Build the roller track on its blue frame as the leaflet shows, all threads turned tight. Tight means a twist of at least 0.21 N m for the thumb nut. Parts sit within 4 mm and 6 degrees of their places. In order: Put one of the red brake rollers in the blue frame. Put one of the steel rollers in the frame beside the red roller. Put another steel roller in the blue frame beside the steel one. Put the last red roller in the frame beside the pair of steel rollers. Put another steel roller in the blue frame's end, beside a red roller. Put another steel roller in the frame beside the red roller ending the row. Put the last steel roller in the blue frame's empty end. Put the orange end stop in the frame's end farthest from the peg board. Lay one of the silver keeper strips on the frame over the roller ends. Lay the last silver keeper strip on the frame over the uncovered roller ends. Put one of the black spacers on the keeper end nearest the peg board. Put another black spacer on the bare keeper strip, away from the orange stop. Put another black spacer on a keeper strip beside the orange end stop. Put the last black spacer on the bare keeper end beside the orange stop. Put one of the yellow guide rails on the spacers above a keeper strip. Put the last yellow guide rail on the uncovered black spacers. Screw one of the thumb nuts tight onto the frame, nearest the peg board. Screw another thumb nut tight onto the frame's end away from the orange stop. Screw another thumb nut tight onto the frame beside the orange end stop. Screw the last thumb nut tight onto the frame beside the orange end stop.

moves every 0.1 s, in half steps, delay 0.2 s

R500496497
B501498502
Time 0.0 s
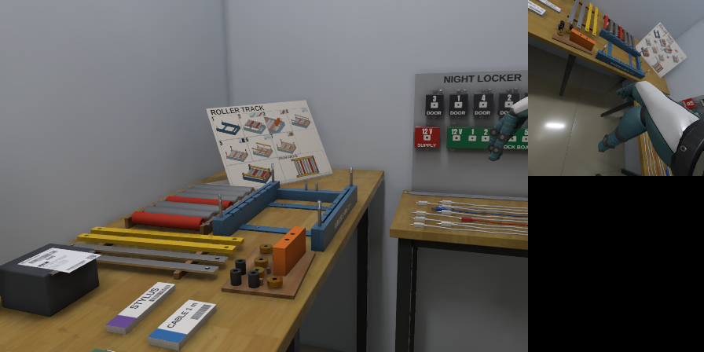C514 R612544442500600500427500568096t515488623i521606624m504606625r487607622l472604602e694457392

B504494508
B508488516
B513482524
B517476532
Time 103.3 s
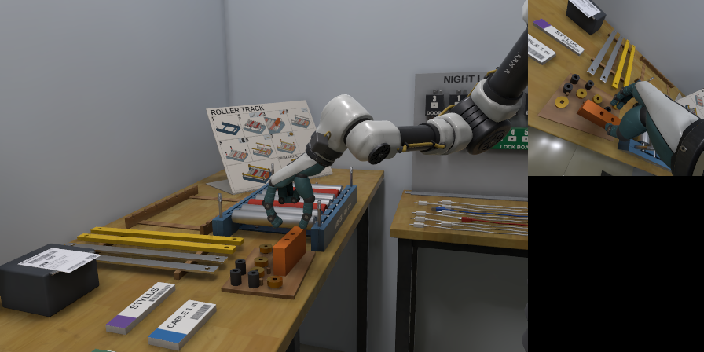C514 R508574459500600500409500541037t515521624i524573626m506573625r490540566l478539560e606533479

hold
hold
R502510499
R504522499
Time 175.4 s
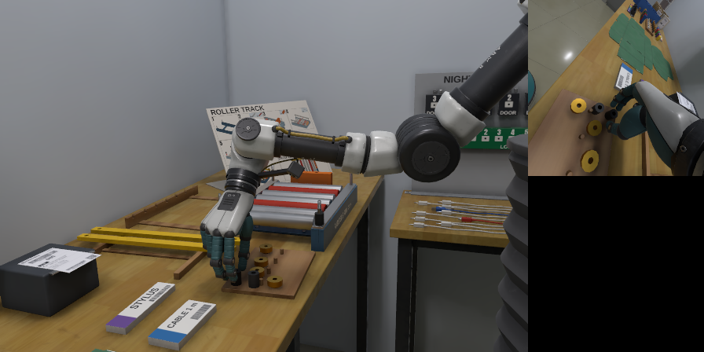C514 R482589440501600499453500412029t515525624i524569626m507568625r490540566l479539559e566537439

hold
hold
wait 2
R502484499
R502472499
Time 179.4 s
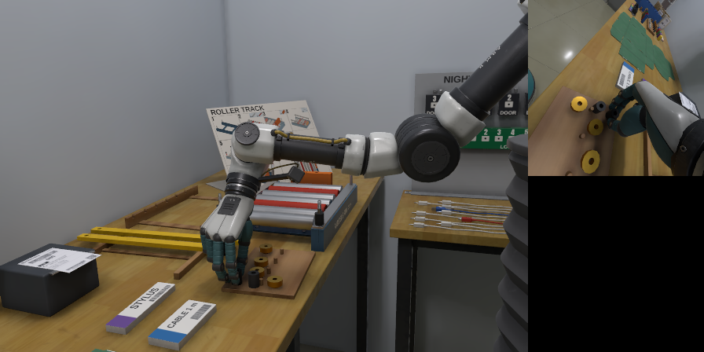C514 R482591440500600500453500412014t515531624i524561626m507560625r490540566l479539559e565536439

Rt503521492i498489495m499493495l501500497
Rt503519493m500493497r500500497
Rt503519493i498487495m500493497r500500497l501501497
R502494499i497487496r500500497
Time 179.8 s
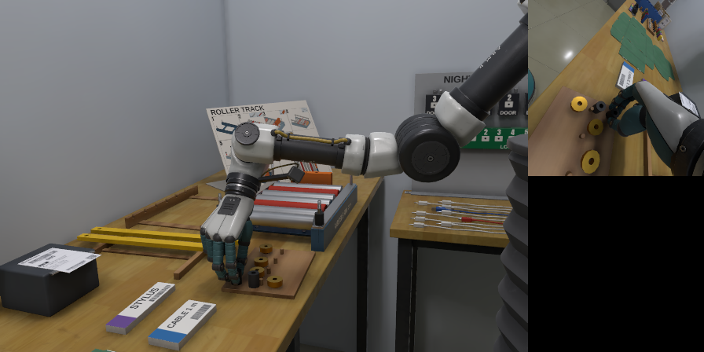C514 R482591440500600500453500412011t515534624i524561626m506558624r490540564l479539558e565536439

R502482499t502512496i498490497m500495498r500500497l500500498
R502464499r500500497l500500498
R503442497l500500498
R503422497r500501498l500501498
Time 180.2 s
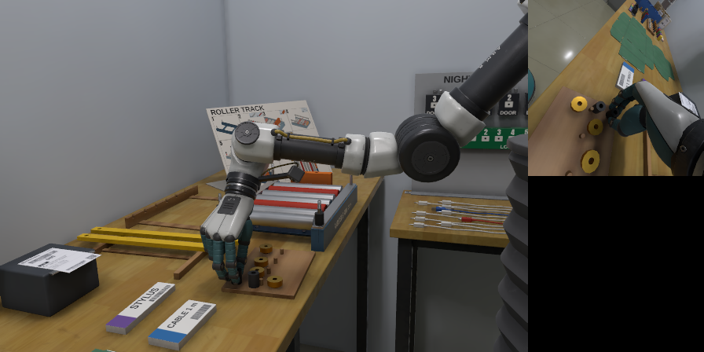C514 R482590440500600500453500412010t515534624i524561626m506558624r490540560l479540555e566536439

R503408500500502500500
R505404506500506500500
R512414527500518500500m499496499r500501499l500501499
R522432557500538500500t502515495i498489496m499495498
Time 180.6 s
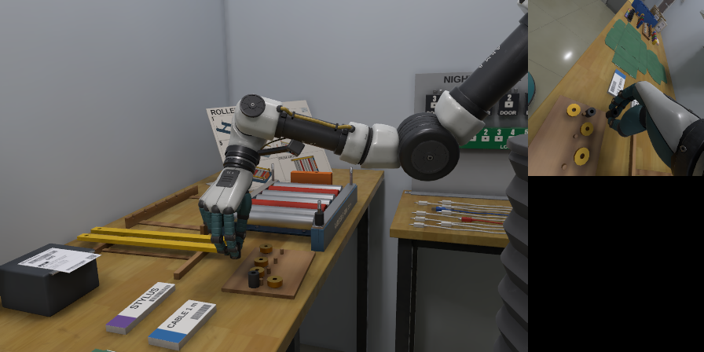C514 R482576440500600500453500412011t515534624i524561626m507558624r490541558l479540552e566536441

R533458582499556498500t503517494i497488496m499494497l500501499
R540480600500568500500t503515495i497489496r499501499
R541494604500572500500t503517494i497488496
R544496607500576500500t503515495i498489496m500495498r499501499
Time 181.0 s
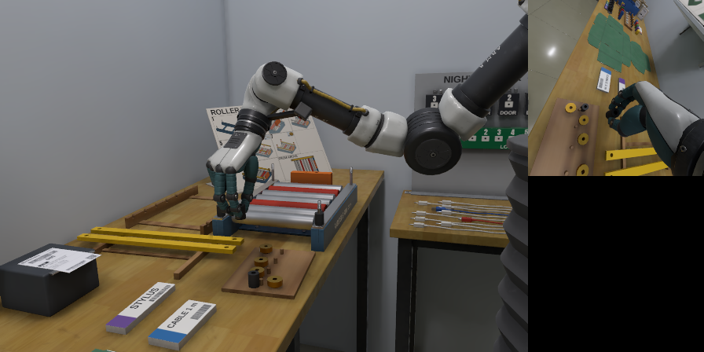C514 R486562450500600501433500426010t514534624i524560626m506558624r490542557l478541551e574536453

R547496605500576500500t503513496i499490497m500497499
R547496602500576500500
R550498602500576500500t502514496i498489497m500496499
R551496601500576500500i498489496r500501500
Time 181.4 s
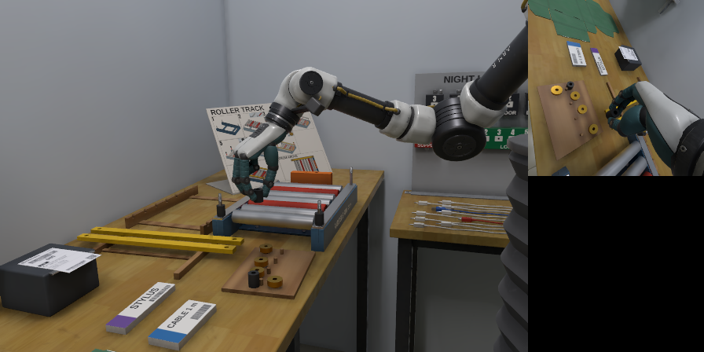C514 R494562472500600500405500469011t515534624i524561626m506558624r490542556l478542551e593532470

R554496601500578500500t502513496
R556496600501580502500t503514495
R557496598501580502500m500496498
R559496597500580500500t503517494i498489496m500495497
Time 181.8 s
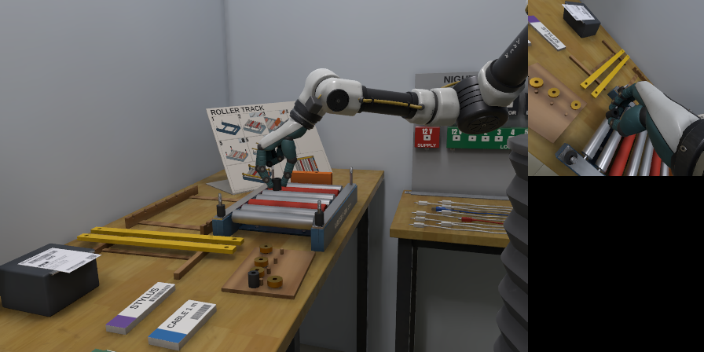C514 R506561496500600500404500529011t514533624i524560626m506558625r490543556l478542551e611518485

R562498597500580500500t504519494i497488496m500494497
R565498595500580500500t504519493i497487495
R568496592500582500500
R569494591500582500500
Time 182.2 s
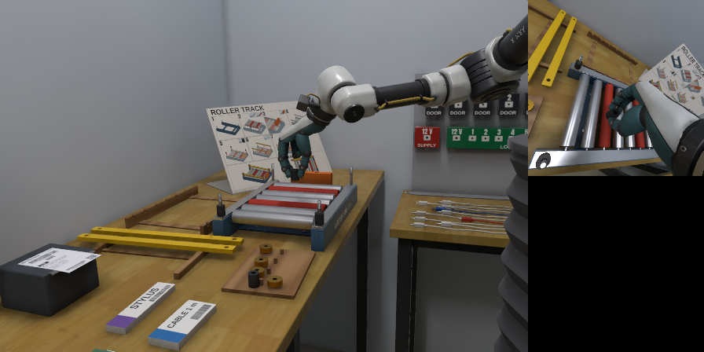C514 R517561514500600500429500570010t514534624i524560626m506558624r490543556l478542551e616507491

R572496591500582500500
R574496587500580500500
R578496586500580500500
R580496585500580500500
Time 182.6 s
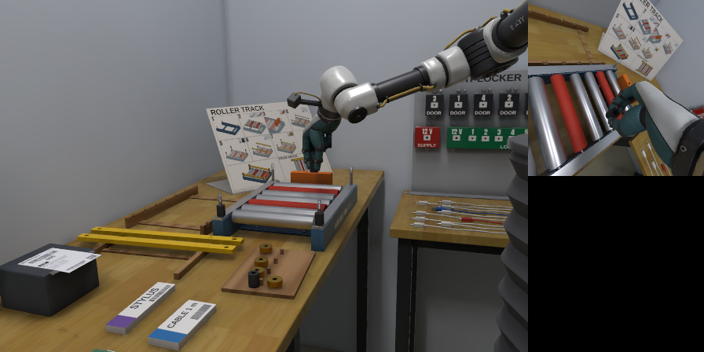C514 R531561533499600500478500598010t515534624i524560626m506558624r490543556l478542551e616497495

R582496585500582500500
R583498579500582500500
R575504567499572498500
R554514546499552498500
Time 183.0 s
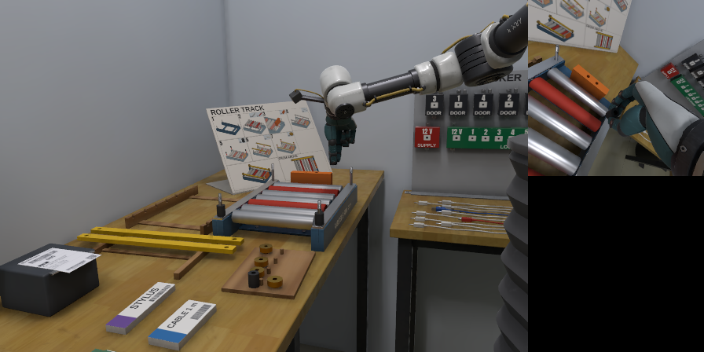C514 R548561554499600501540500592010t515534624i524560626m506558624r490543556l478542551e611504493

R532516523499530498500
R514510504
R505500496502504499500t503516495i498487496m500496499
Rt503512496i498489496m500497499
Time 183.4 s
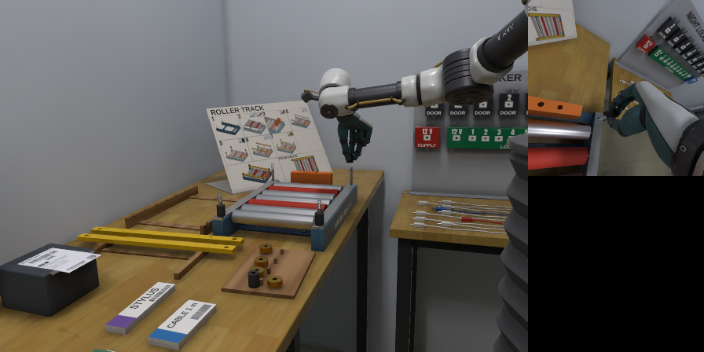C514 R558564563500600500568500573010t515534624i524560626m506558624r490543556l478542551e603510489

hold
hold
Rt503513496
R499496496
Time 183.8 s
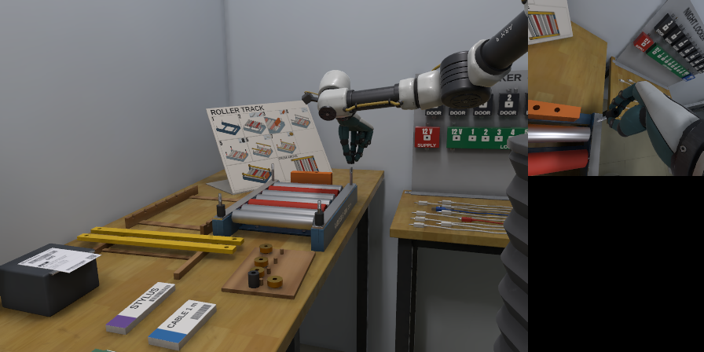C514 R558564563500600500568500573011t515533624i524560626m506558625r490543556l478542551e603511489

R500496494
hold
hold
hold
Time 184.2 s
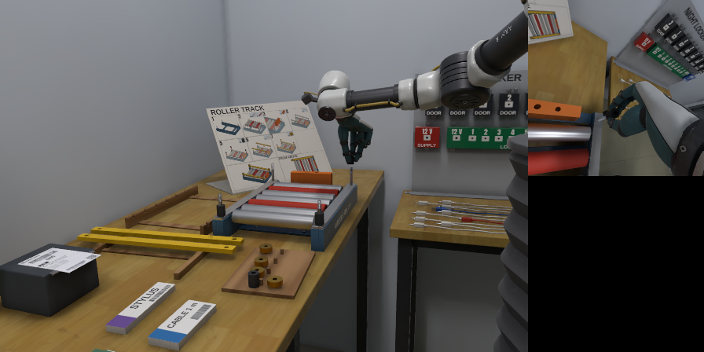C514 R558564563500600500568500573011t515533624i523560626m506558625r490543556l478542551e603511489

R502502496
R503508495498498501500
R502512493
R502508496
hold
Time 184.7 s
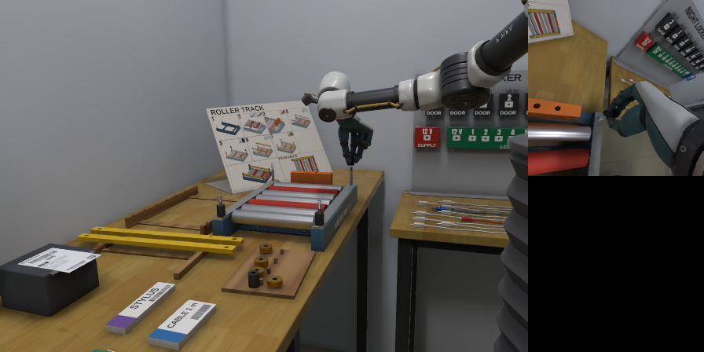C514 R558565562500600500568500573011t515533624i523560626m506558625r490543556l478542551e603512489

R502500496
hold
hold
hold
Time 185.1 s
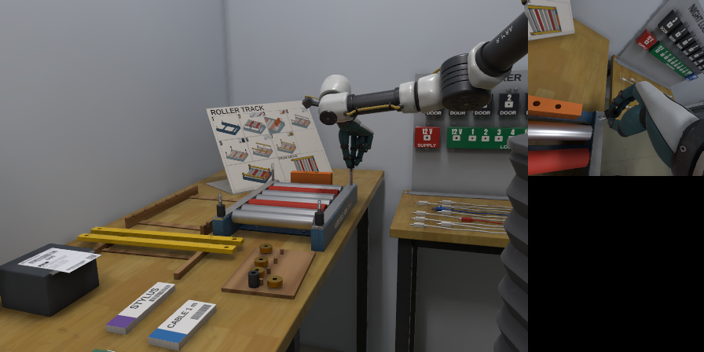C514 R558567562500600500568501574011t515533624i523560626m506558624r490543556l478542551e603512488

R502502496
R500508497
R500512497
R500514494
R502510496
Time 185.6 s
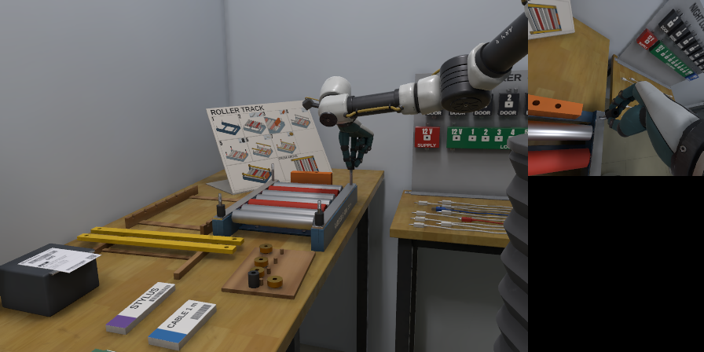C514 R558568562500600500568500574011t515533624i523560626m506558624r490543556l478542551e602513487

R502506496
R502502496t502515495i498489496
Rt503517495i498488496m500496499
Rt503519493i498487495m500495498
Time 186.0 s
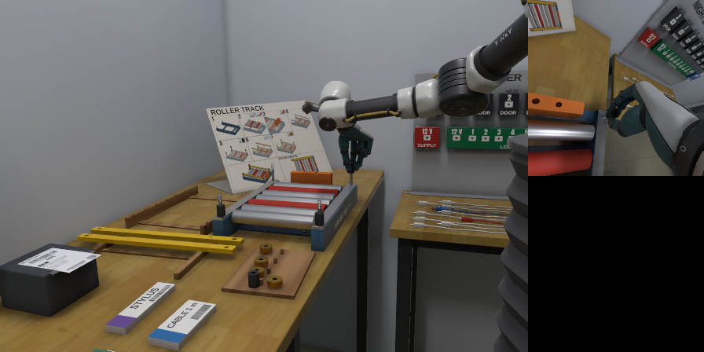C514 R558571562500600500568500574011t515533624i523560625m506558624r490543556l478542551e601515486

Rt503520493i498486495
hold
R500500497
R502498499
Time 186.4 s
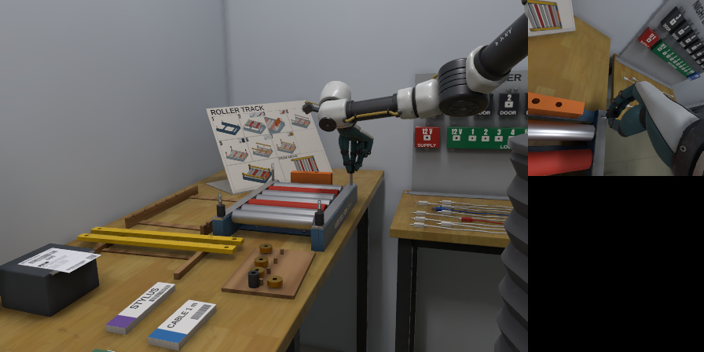C514 R558571562500600500568500574010t514533624i524560625m506557624r490543556l478542551e600515486

R500494500t504516495i497488496m500496499
R497490497t504513496i498489496m500498499
R498492494t505515495m500497498
R498492491t505517495i498488496m500495498
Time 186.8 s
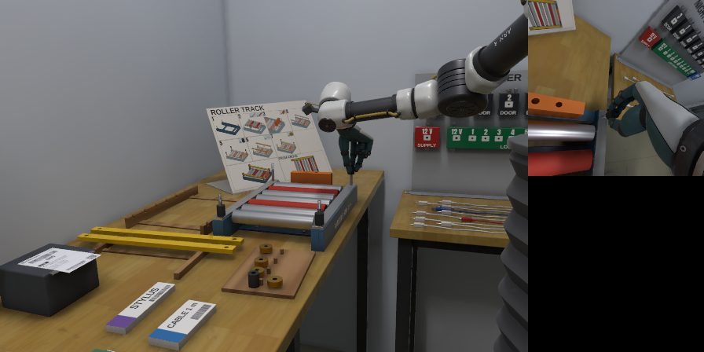C514 R558571563500600499568501574010t513533624i524559625m506558625r490543556l478542551e600515486

R502494493t505518494i497487495m500494498
R505494496t505519493i497485494m500493497
Rt504515495i497486495m500495498
R503494500t504512496i498488496m500497499
